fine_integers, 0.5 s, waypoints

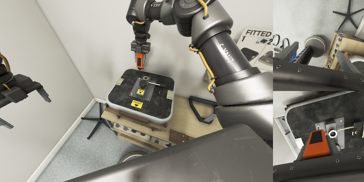R 657 -188 406, -1 1 -100, -56 -83 0, 42. L 378 314 452, -11 12 -99, 81 -56 -16, 110. Base. Head -15 50. Camera 125 -20 752, 62 -17 -77, -26 -97 0
65674,-18807,40570,-29956,9245,164,4180,37828,31395,45194,-26384,-13782,644,11000,0,0,0,-2615,8719

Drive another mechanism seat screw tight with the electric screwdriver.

65649,-18857,39301,-29952,9240,163,3181,37808,31392,45193,-26384,-13781,641,11000,3,0,1,-2624,8722
